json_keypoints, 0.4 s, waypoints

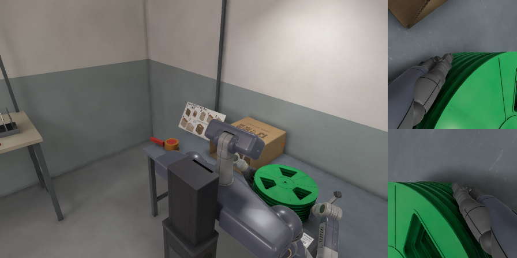R 560 -113 100, 28 93 -24, 47 -35 -81, 30, tips 55 104 74, 26 143 97, 4 154 101, -18 144 98, -39 123 85. L 561 116 100, 26 -93 -24, -48 -34 81, 31, tips 55 -104 74, 27 -144 96, 5 -155 99, -18 -145 96, -40 -123 85. Base. Camera -489 -407 996, 60 65 -46, 74 -67 2
{"right": {"points": [526.9, -224.9, 128.9, 548.2, -104.5, 119.7, 571.8, -122.2, 79.4], "thumb": [55.5, 103.7, 74.3], "index": [26.5, 143.2, 97.1], "middle": [3.9, 154.1, 101.3], "ring": [-18.1, 143.9, 98.1], "little": [-39.4, 123.1, 85.3]}, "left": {"points": [530.0, 227.8, 129.0, 549.1, 106.9, 120.5, 573.7, 124.4, 79.6], "thumb": [55.4, -103.8, 74.2], "index": [27.0, -144.1, 96.2], "middle": [4.6, -155.1, 99.4], "ring": [-18.1, -145.4, 95.7], "little": [-39.8, -123.1, 84.7]}, "base": [0.0, 0.0, 0.000]}

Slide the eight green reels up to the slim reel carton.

{"right": {"points": [526.6, -218.4, 127.5, 546.9, -98.1, 120.6, 568.9, -112.9, 82.8], "thumb": [55.1, 103.9, 74.3], "index": [26.3, 143.0, 97.4], "middle": [4.9, 146.1, 108.3], "ring": [-18.5, 135.3, 106.2], "little": [-39.4, 123.0, 85.3]}, "left": {"points": [528.8, 223.2, 125.9, 550.0, 104.3, 114.6, 567.1, 115.5, 85.2], "thumb": [54.7, -104.4, 74.4], "index": [25.6, -141.5, 98.1], "middle": [3.7, -145.0, 110.0], "ring": [-21.1, -145.2, 95.9], "little": [-39.7, -121.5, 87.2]}, "base": [-1.5, 1.6, 0.000]}
